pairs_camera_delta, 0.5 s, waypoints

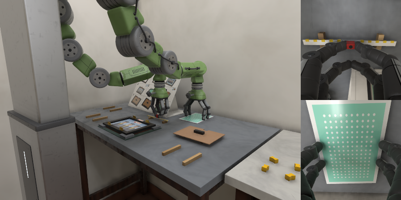R 256 86 1084, 2 98 20, -70 -12 70, 94, tips 18 -55 147, 18 55 146, -18 55 146, -18 -57 146. L 52 78 1064, 2 98 19, -66 -13 74, 8, tips 18 11 146, 18 -13 146, -18 -4 143, -18 7 143. Base. Camera 1167, -2 -98 -19

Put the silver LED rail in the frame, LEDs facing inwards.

R: position x=-2 y=-40 z=-9 rotation rx=-0.2 ry=+0.0 rz=+0.1 grip=-15 thumb thumb_x=+0 thumb_y=+33 thumb_z=-3 index index_x=+0 index_y=-50 index_z=-9 middle middle_x=+0 middle_y=-50 middle_z=-9 ring ring_x=+0 ring_y=+51 ring_z=-8 | L: position x=+0 y=-27 z=-5 grip=-8 thumb thumb_x=+0 thumb_y=-12 thumb_z=-5 index index_x=+0 index_y=+16 index_z=-7 middle middle_x=+0 middle_y=+9 middle_z=-3 ring ring_x=+0 ring_y=-9 ring_z=-4 | base forward=+0 left=+0 turn_left=+0.0
